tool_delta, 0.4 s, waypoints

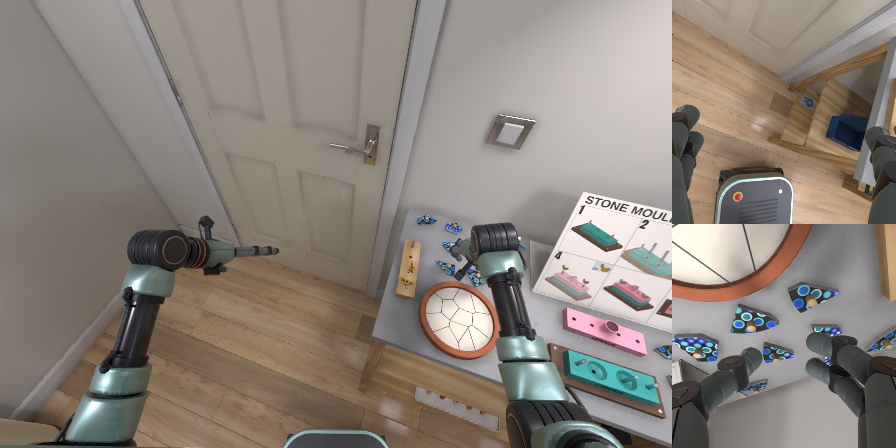R 359 694 423, 23 91 36, -72 -9 69, 35, tips 0 -26 146, 12 26 147, -12 25 147. L -216 621 387, 35 83 44, 92 -39 1, 126, tips 0 75 145, 12 -74 147, -12 -74 147. Base. Camera 802, 0 78 62, 100 0 0

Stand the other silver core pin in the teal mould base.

R515654529470506507500t500500499i500500500m500500500 L500500500500500500500 B500500500
